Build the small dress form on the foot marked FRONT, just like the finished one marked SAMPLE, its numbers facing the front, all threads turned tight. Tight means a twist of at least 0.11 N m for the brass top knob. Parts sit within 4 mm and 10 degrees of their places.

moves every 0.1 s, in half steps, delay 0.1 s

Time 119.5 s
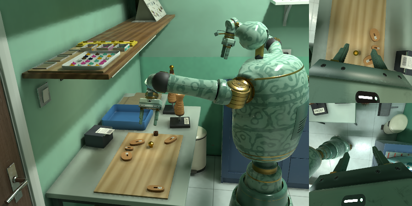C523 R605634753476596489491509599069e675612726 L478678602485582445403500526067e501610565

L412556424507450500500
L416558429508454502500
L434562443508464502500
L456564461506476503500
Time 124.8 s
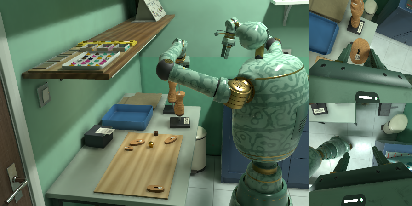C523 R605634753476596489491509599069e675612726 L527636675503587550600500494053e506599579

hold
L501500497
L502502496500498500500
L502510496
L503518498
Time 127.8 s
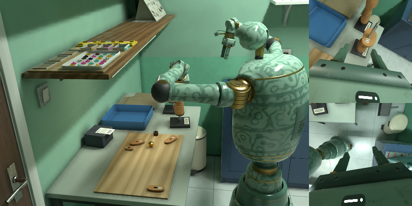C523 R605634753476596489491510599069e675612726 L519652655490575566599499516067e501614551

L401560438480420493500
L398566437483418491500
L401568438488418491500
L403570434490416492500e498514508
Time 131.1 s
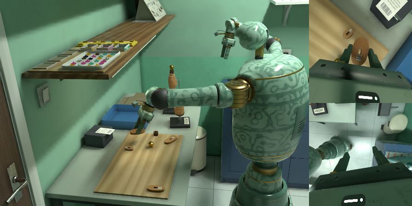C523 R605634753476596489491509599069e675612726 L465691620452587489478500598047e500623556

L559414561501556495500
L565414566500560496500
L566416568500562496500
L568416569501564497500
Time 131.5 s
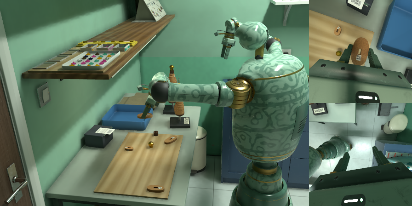C523 R605634753476596489491509599069e675612726 L476673632455589508517500599047e500615555

L569418566499564498500
L571418565500564500500
L572418564502564499500e510460522
L575418565503564501500
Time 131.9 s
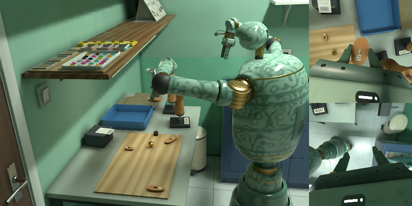C523 R605634753476596489491509599069e675612726 L491656645463589526559501580047e501607559

L575420565503564501500
L577424564505564501500
L578428566505564501500
L581440566505564501500
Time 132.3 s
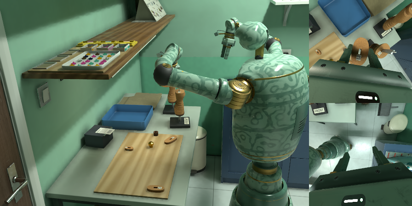C523 R605634753476596489491509599069e675612726 L507639659479588542589500545047e504600566

L578454566505562501500
L565480555504550500500
L547500540503536498500
L527520522502520499500
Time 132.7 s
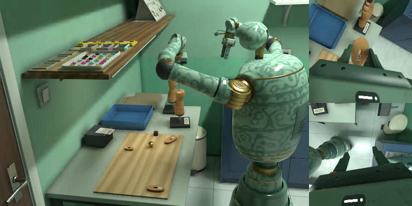C523 R605634753476596489491509599069e675612726 L522630672497587549600501504047e506598576

L511530507
L504528500500502500500
L502518499
L502508499
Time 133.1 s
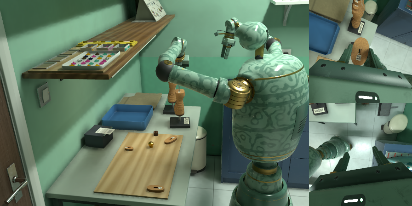C523 R605634753476596489491509599069e675612726 L526635675503587550600500495047e506601579

L501504497
hold
hold
L500500500
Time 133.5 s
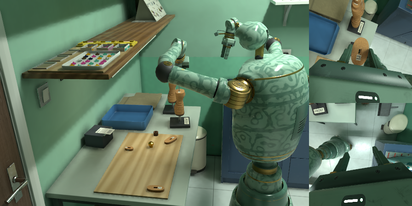C523 R605634753476596489491509599069e675612726 L526636675503587550600500494047e506602579

hold
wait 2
L503500498
L504504500
L502512499
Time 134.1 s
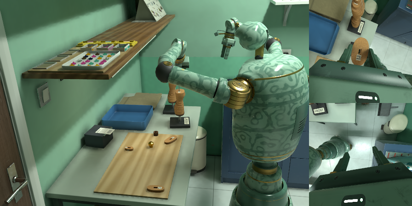C523 R605634753476596489491509599069e675612726 L526637675503587550600500495047e506602579

L502520499
L502524499
L500524500
L499526498504500500500
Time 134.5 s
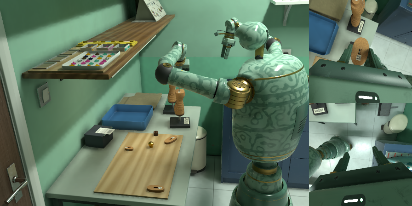C523 R605634753476596489491509599069e675612726 L527641675503587550600500495047e505604579

L500530500512500500500
L500538500527500498500
L500546500538500498500
L500546500536500498500
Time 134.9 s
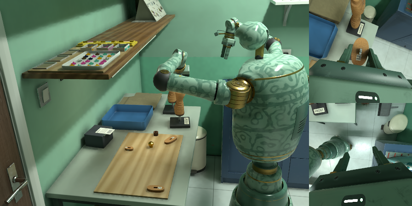C523 R605634753476596489491509599069e675612726 L526648675503580561600500495048e503610575

L502538499525502499500
L503530501
L500522500500500500513
L500510500
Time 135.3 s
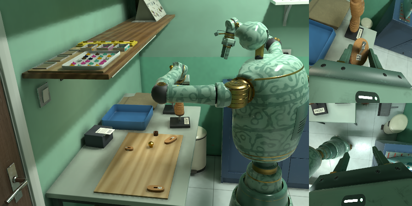C523 R605634753476596489491509599069e675612726 L526656675504569572600501494052e500622567

L502504499497500499500
L502500499
hold
hold
L499494475
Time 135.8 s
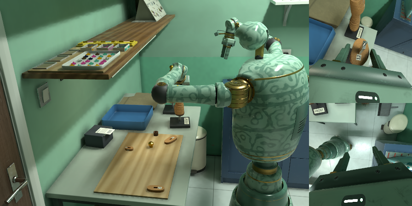C523 R605634753476596489491509599069e675612726 L526657675504571571600500494061e500622568

L497488448
L496484421
L496484410
L493494416496496500500
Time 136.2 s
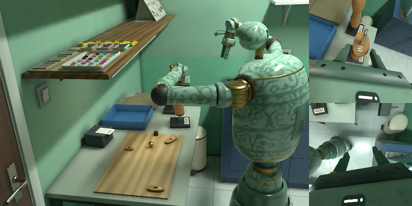C523 R605634753476596489491510599069e675612726 L526655666504570571600500495061e500622559

L489508430490488499505e507488440
L481534437483476498500
L472558433474464499515
L465580428467454496500
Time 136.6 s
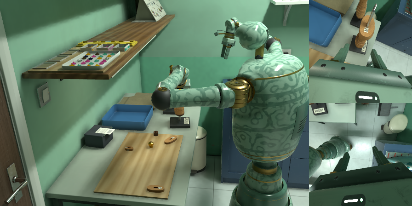C523 R605634753476596489491509599069e675612726 L523657650498575567600500504066e501620545

L458590425464446491516
L458598425465442488500
L461600426467440487506
L466596430470442485500e499520503
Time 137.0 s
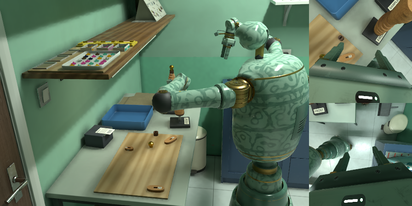C523 R605634753476596489491509599069e675612726 L515675635482588544592499539096e501623543

L471588438475448485500
L481576456484462489500
L489564474491478493500
L496558486496490498500
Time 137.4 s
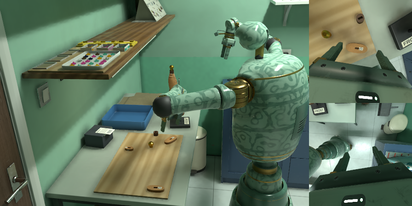C523 R605634753476596489491509599069e675612726 L509694623481596521572500569102e501628543

L499550494497496499500
L502532499
L500514500
hold
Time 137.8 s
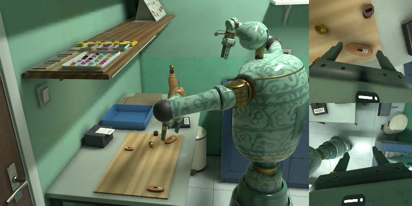C523 R605634753476596489491509599069e675612726 L508704621481597518568500573102e501633544

hold
hold
L502512499
L502526499
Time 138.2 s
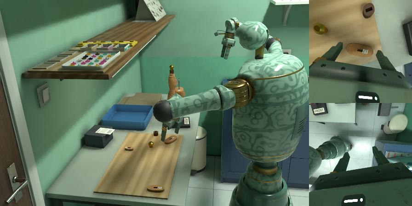C523 R605634753476596489491509599069e675612726 L508705621481597518568500573102e501633544

L499526498
L499514498500500500484
hold
hold
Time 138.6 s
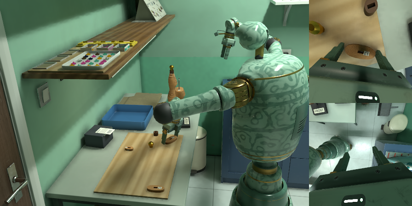C523 R605634753476596489491509599069e675612726 L508709621481597517568500573089e502635544

hold
L500496500
L500474500501500502496
L501446502500502500500
L501422506499508498500
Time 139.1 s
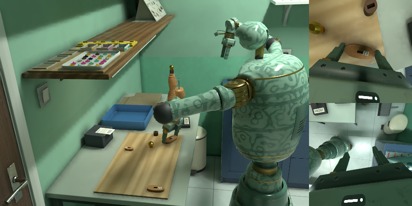C523 R605634753476596489491509599069e675612726 L508707621481597518568500573089e502635544

L504410514499518498500e496448505
L507402531496536498500
L511398547494556497500
L516392558492574495500
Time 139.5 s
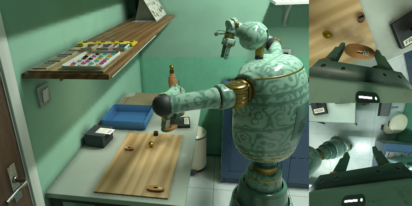C523 R605634753476596489491509599069e675612726 L509690624484597519578500563089e501625544

L520388565494584497500
L522386568495590499500
L522388568497592499500
L523388567497594499500
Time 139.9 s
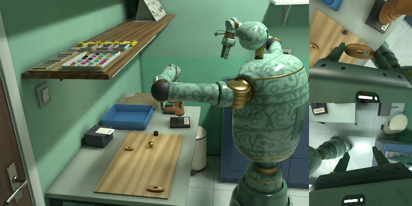C523 R605634753476596489491509599069e675612726 L512667637498598519600501510089e500612556

L525390566498594501500
L525392566500594500500
L528396567502596499500
L532408567503596498500
